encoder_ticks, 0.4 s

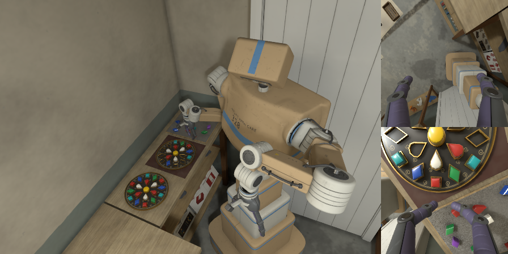R joints -19 1 39 119 45 -109 9, 121 -485 824, 0 1 -100, 2 -100 -1, 26, tips 0 -22 146, 0 21 147. L joints 122 42 -102 127 -84 25 -96, 313 264 1110, 0 0 -100, 0 -100 0, 126, tips 0 75 146, 0 -74 147. Torso joints 584. Base. Camera 662 647 2001, -33 -68 -66, -84 52 -12
1832,2061,2495,3399,2555,802,2148,26,0,-22,146,0,21,147,3441,2523,888,3487,1096,2330,953,126,0,75,146,0,-74,147,584,0,0,2048

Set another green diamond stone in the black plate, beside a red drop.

1827,1994,2688,3382,2611,815,1893,26,0,-22,146,0,21,147,3440,2523,888,3486,1096,2330,952,126,0,75,146,0,-74,147,584,0,0,2048
